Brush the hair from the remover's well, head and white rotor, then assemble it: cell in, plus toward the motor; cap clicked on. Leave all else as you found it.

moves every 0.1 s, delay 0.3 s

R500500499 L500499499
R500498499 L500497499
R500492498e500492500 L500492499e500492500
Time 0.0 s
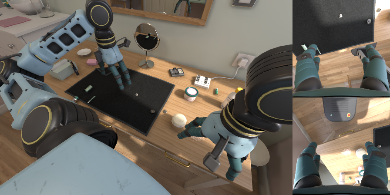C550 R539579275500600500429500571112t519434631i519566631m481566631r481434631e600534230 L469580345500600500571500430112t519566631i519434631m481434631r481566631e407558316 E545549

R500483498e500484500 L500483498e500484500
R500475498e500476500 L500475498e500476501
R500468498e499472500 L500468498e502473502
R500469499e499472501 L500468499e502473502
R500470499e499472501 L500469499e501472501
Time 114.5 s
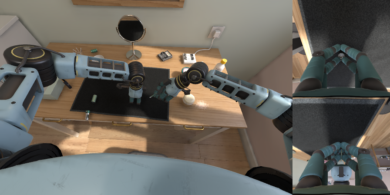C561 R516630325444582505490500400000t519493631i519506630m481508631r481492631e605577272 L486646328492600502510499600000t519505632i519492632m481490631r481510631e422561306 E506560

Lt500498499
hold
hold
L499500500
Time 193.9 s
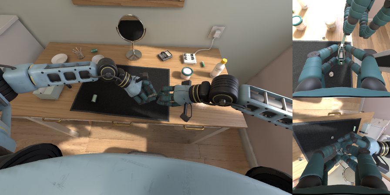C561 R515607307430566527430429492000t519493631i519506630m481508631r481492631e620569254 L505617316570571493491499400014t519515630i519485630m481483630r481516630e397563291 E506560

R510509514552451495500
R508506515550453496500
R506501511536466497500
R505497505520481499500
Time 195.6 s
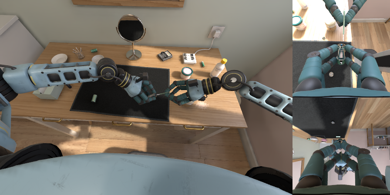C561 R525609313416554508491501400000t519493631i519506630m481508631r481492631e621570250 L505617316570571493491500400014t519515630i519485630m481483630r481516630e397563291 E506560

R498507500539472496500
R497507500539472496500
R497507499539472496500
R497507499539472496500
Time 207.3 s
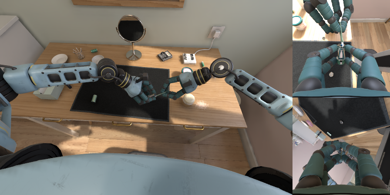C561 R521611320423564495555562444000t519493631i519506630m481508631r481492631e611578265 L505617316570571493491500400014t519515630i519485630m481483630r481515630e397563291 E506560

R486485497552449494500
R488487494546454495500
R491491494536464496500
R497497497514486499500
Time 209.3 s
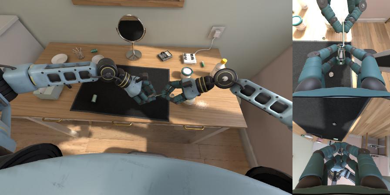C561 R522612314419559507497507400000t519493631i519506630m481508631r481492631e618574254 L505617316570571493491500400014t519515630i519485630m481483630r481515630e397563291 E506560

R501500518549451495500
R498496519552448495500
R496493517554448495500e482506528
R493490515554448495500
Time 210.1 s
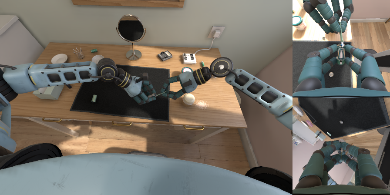C561 R520610320423564495555562444000t519493631i519506630m481508631r481492631e611577265 L505617316570571493491500400014t519515630i519485630m481483630r481515630e397563291 E506560

R486485497553449495500
R488487494547454495500
R491491494536464496500
R497496497514486499500
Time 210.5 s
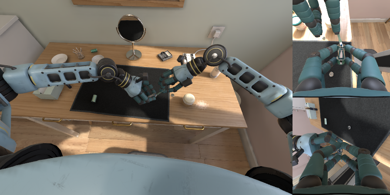C561 R516606322432573493569567528000t519493631i519506630m481508631r481492631e606576271 L505617316570571493491500400014t519515630i519485630m481483630r481515630e397563291 E506560

R502502501491509501500
R508508504469530504500
R512511504456543505500
R514513501450549505500
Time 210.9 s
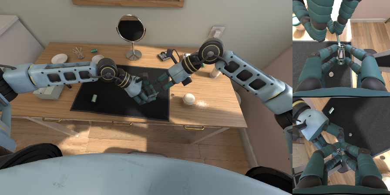C561 R514604321436577497554547570000t519493631i519506630m481508631r481492631e606575273 L505617316570571493491500400014t519515630i519485630m481483630r481515630e397563291 E506560

R513513498450549505500
R510509497464535503500
R505505497481519502500
hold
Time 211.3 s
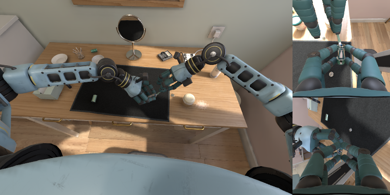C561 R517607322431572493569569520000t519493631i519506630m481508631r481492631e607577270 L505617316570571493491499400014t519515630i519485630m481483630r481515630e397563291 E506560

hold
hold
R500499499500500500500
R502501497491509501500
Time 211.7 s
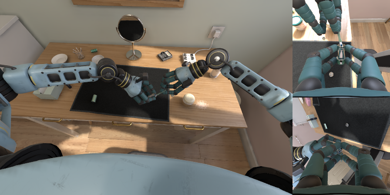C561 R519609322426567493566571476000t519493631i519506630m481508631r481492631e609578267 L505617316570571493491500400014t519515630i519485630m481483630r481515630e397563291 E506560

R505505493474525502500
R507509488459540504500
R508510485450549505500
R506508482448552506500e519491474
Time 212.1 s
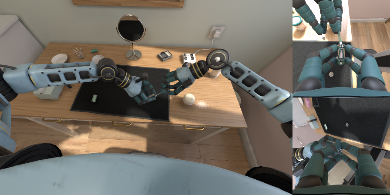C561 R520609321425566493565570468000t519493631i519506630m481508631r481492631e609578267 L505617316570571493491500400014t519515630i519485630m481483630r481515630e397563291 E506560

R503505480447552506500
R500501479447552506500
R497498479446552506500
R497498486465534504500
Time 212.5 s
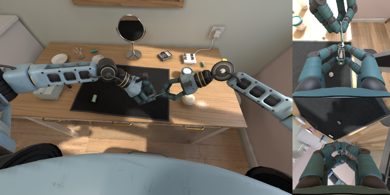C561 R522612317420560501526537411000t519493631i519506630m481508631r481492631e615577259 L505617316570571493491500400014t519515630i519485630m481483630r481515630e397563291 E506560

R499500498497501500500
R502501510528471497500
R502500518545455495500
R500498519552449495500
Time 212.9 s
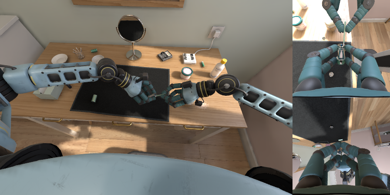C561 R521612312420559512476487404000t519493631i519506630m481508631r481492631e620572252 L505617316570571493491500400014t519515630i519485630m481483630r481515630e397563291 E506560

R497495519554448495500
R494492516554447495500
R491489514554448495500
R489487511554448494500
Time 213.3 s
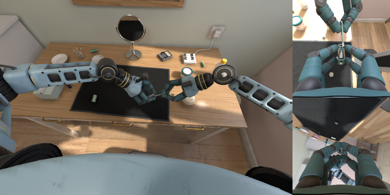C561 R522612318420561499532541415000t519493631i519506630m481508631r481492631e615576259 L505617316570571493491500400014t519515630i519485630m481483630r481515630e397563291 E506560

R488486508554448494500
R487486503554448494500
R486485499553448495500
R488486496548453495500
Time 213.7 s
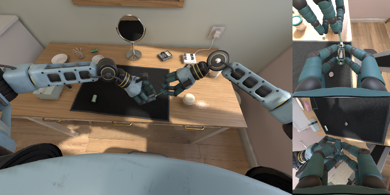C561 R519609322426567493566570474000t519493631i519506630m481508631r481492631e610578266 L505617316570571493491500400014t519515630i519485630m481483630r481515630e397563291 E506560

R492488495538463496500
R498489494525475497500
R504489495513487499500
R506490497
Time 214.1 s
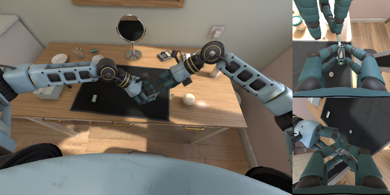C561 R515604322435576496560554559000t519493631i519506630m481508631r481492631e606576272 L505617316570571493491500400014t519515630i519485630m481483630r481515630e397563291 E506560

hold
hold
R501499499
hold
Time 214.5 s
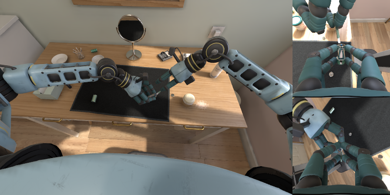C561 R516601321436577497553546572000t519493631i519506630m481508631r481492631e607575272 L505617316570571493491500400014t519515630i519485630m481483630r481515630e397563291 E506560

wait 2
R506495498
R511493497502499500500
R513504493510492503500
R512521490520485506500
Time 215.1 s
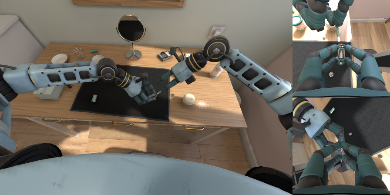C561 R516601321436577497553546571000t519493631i519506630m481508631r481492631e607575272 L505617316570571493491500400014t519515630i519485630m481483630r481515630e397563291 E506560

R510536487527480508500
R508543486530478509500e516511465
R507545485531477509500
R506545486530478508500
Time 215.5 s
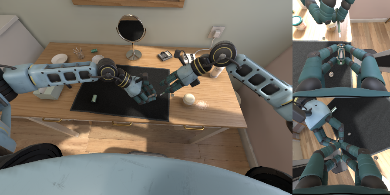C561 R521605318432574502540535585000t519493631i519506630m481508631r481492631e612576264 L505617316570571493491500400014t519515630i519485630m481483630r481515630e397563291 E506560

R501538490523483506500
R496528494515489503500
R494516497
hold
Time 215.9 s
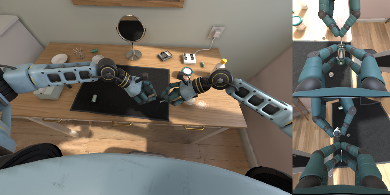C561 R522619315425566507517509598000t519493631i519506630m481508631r481492631e615579256 L505617316570571493491500400014t519515630i519485630m481483630r481515630e397563291 E506560

hold
hold
hold
R500498499494505501500
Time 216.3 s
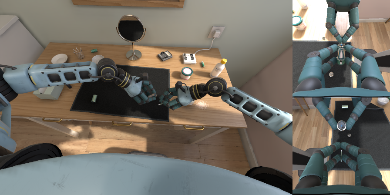C561 R521624314423564508510500599000t519493631i519506630m481508631r481492631e615582253 L505617316570571493491500400014t519515630i519485630m481483630r481515630e397563291 E506560

R501496499487511502500
R502494498477520503500
R502492497470526504500
R502491497466530504500
R503491497464532504500
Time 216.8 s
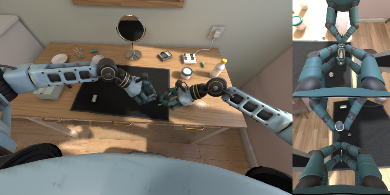C561 R521624314423563508517509598000t519493631i519506630m481508631r481492631e615582253 L505617316570571493491500400014t519515630i519485630m481483630r481515630e397563291 E506560

R503491497463532505500
R503491497463532505500
R502491497463532505500
R502491497463532505500
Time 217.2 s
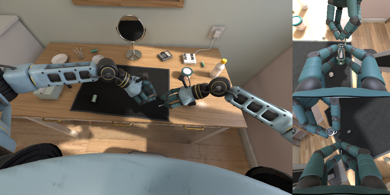C561 R522621313423563509547546576000t519493631i519506630m481508631r481492631e616580252 L505617316570571493491500400014t519515630i519485630m481483630r481515630e397563291 E506560

R502491497462532505500
R503491496462532506500
R503491496463532506500
R503491496463532506500
